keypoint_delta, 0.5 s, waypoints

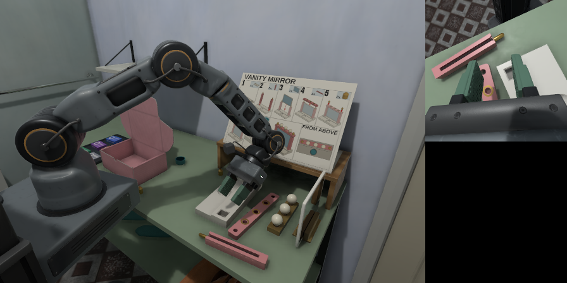R 44 418 544, -60 64 -48, -62 1 79, 43. Base. Camera 523, -1 42 91, 100 1 0

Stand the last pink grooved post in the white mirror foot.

R419510490663510486615509392 B500500500
